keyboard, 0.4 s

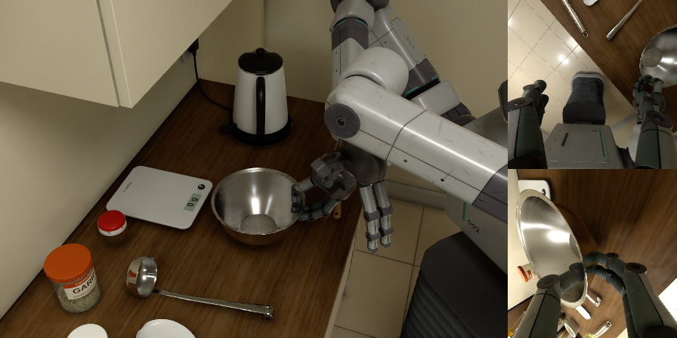R 94 825 805, -59 81 4, 81 59 -5, 0, tips 0 -8 145, 12 8 146, -12 9 146. L 154 612 598, 0 100 0, -42 0 91, 126, tips 0 75 145, 12 -74 147, -12 -74 147. Camera 1830, 0 66 75, 100 1 0

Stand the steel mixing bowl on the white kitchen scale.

R> a70 r13 w25 k1 e6
